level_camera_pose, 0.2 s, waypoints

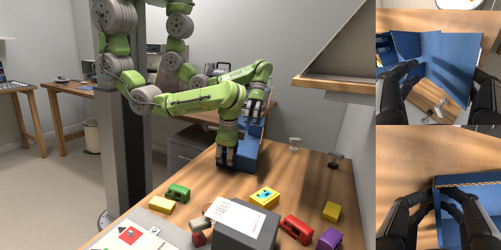R 151 380 691, 10 97 23, 41 -24 88, 3, tips 18 -12 145, 18 7 144, -18 8 145, -18 -11 146. L 299 321 939, -19 89 -41, 38 45 81, 77, tips 19 46 146, 18 -46 147, -18 -46 147, -18 47 147. Base. Camera 1199, 1 34 94, 100 -3 0
R538595423510597523541476588003t500500500i500500500m500500500r500500500 L575580485481589459538545581077t500500500i500500500m500500500r500500500 B500500500

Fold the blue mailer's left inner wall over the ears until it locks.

R538595424507599515541484590000t500523487i500468479m500466478r500537475 L573578482t500499500
